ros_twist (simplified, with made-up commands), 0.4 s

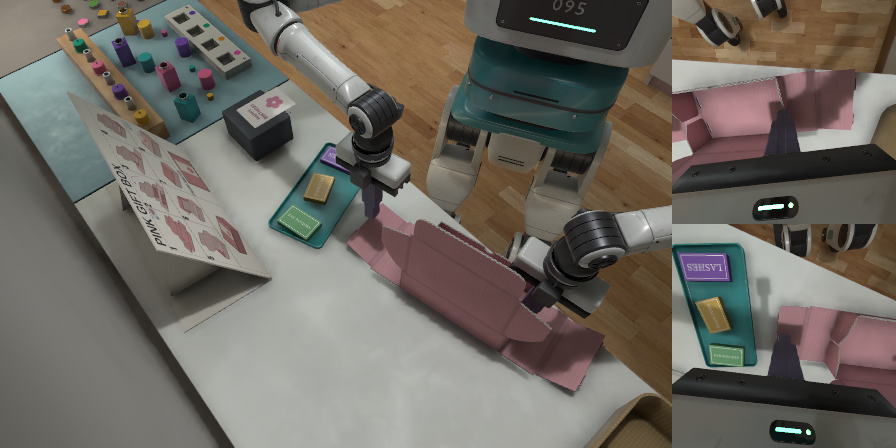R 388 -226 73, 1 1 -100, 27 96 1, 0. L 483 92 64, -2 -9 -100, 27 96 -9, 0. Base. Camera 932 -30 910, -49 -25 -84, -39 92 -5

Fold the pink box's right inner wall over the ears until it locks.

right_twist: {linear: {x: -0.022, y: -0.078, z: -0.045}, angular: {x: -0.01, y: 0.00, z: 0.00}}
right_gripper: {position: 0.000}
left_twist: {linear: {x: 0.000, y: 0.000, z: 0.000}, angular: {x: 0.00, y: 0.00, z: 0.00}}
left_gripper: {position: 0.000}
cmd_vel: {linear: {x: 0.000, y: 0.000}, angular: {z: 0.000}}
